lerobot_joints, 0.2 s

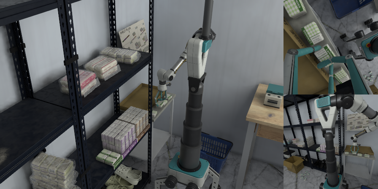R joints 43 54 -99 104 44 -56 -52, 377 -278 720, 0 -1 -100, -50 87 0, 68, tips 0 -42 200, -31 -18 157, -37 23 200. Torso joints 532. Base. Camera -541 1865 2117, 40 -77 -49, -89 -46 0
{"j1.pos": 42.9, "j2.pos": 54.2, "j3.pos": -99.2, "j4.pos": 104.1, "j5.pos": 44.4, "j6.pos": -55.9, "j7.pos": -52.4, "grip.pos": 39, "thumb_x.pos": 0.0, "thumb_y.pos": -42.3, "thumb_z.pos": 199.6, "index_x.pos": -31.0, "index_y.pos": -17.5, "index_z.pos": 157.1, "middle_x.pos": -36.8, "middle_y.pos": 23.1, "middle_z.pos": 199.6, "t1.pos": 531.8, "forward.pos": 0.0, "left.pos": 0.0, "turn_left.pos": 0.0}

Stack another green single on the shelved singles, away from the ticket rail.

{"j1.pos": 40.9, "j2.pos": 56.5, "j3.pos": -99.7, "j4.pos": 108.0, "j5.pos": 40.7, "j6.pos": -56.0, "j7.pos": -49.5, "grip.pos": 30, "thumb_x.pos": 0.0, "thumb_y.pos": -26.5, "thumb_z.pos": 197.6, "index_x.pos": -31.0, "index_y.pos": -17.5, "index_z.pos": 157.0, "middle_x.pos": -19.5, "middle_y.pos": 0.8, "middle_z.pos": 194.6, "t1.pos": 531.8, "forward.pos": 0.0, "left.pos": 0.0, "turn_left.pos": 0.0}
